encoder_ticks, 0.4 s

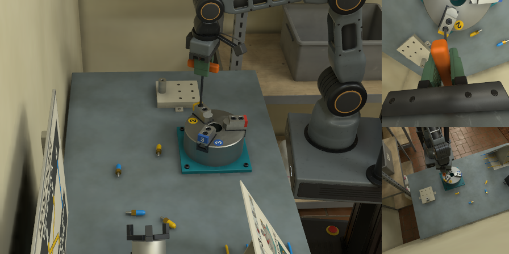R joints -10 4 97 0 78 -153, 451 67 236, 0 0 -100, 30 95 0, 17. Torso joints 442. Base. Camera 469 1470 1162, 0 -78 -63, -100 -4 5
1936,2096,3155,2045,2939,309,17,442,0,0,2048

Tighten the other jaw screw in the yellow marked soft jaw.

1936,2097,3157,2046,2937,705,0,442,0,0,2048
